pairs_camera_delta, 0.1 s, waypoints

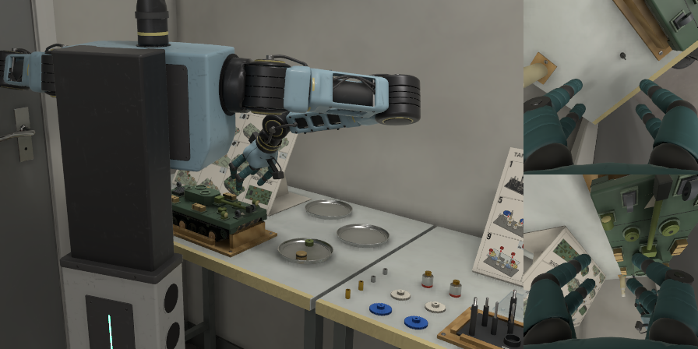R -37 10 1690, -36 61 70, -81 17 -56, 49, tips 19 -32 131, 19 34 131, -19 30 130, -19 -29 131. L -361 -25 1858, -1 95 30, 6 30 -95, 69, tips 19 43 131, 19 -43 131, -19 -43 131, -19 43 131. Base. Camera 1449, 0 -95 -30

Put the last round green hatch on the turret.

R: position x=+70 y=+22 z=-3 rotation rx=-6.0 ry=+16.9 rz=+1.6 grip=-1 thumb thumb_x=+0 thumb_y=-1 thumb_z=+0 index index_x=+0 index_y=+0 index_z=+0 middle middle_x=+0 middle_y=+1 middle_z=+0 ring ring_x=+0 ring_y=-1 ring_z=+0 | L: position x=+0 y=-1 z=+0 rotation rx=-0.3 ry=+0.1 rz=-0.1 grip=+1 thumb thumb_x=+0 thumb_y=+0 thumb_z=-1 index index_x=+0 index_y=-2 index_z=+0 middle middle_x=+0 middle_y=-2 middle_z=+0 ring ring_x=+0 ring_y=+1 ring_z=+0 | base forward=+0 left=+0 turn_left=+0.0
